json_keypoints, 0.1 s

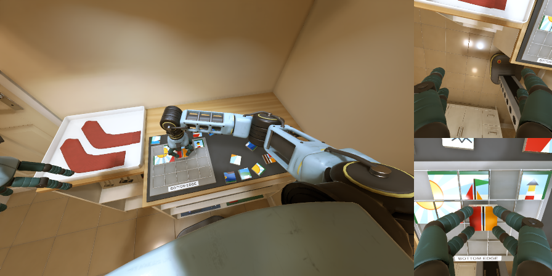R 463 -34 67, 0 -1 -100, -16 -99 0, 29, tips 19 -22 130, 19 23 131, -19 23 131, -19 -22 131. L 362 332 282, 0 0 -100, 0 -100 0, 112, tips 19 66 131, 19 -66 131, -19 -66 131, -19 66 131. Base. Camera 121 -24 631, 54 -21 -82, -37 -93 0
{"right": {"points": [462.8, -33.6, 187.4, 467.2, -10.2, 67.3, 459.2, -58.3, 67.5], "thumb": [18.6, -22.1, 130.2], "index": [18.6, 22.8, 130.8], "middle": [-18.6, 23.0, 130.5], "ring": [-18.6, -21.9, 130.5]}, "left": {"points": [362.7, 331.9, 401.8, 362.4, 266.1, 281.8, 362.4, 397.8, 281.8], "thumb": [18.6, 66.1, 131.0], "index": [18.6, -66.1, 131.0], "middle": [-18.6, -66.1, 131.0], "ring": [-18.6, 66.1, 131.0]}, "base": [0.0, 0.0, 0.000]}

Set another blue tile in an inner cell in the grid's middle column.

{"right": {"points": [463.4, -19.3, 178.8, 467.2, -2.5, 58.8, 461.6, -35.9, 58.8], "thumb": [18.6, -15.2, 128.2], "index": [18.6, 10.9, 127.6], "middle": [-18.6, 11.1, 127.3], "ring": [-18.6, -11.0, 127.5]}, "left": {"points": [362.6, 331.6, 401.9, 362.4, 265.7, 281.9, 362.3, 397.4, 281.8]}}
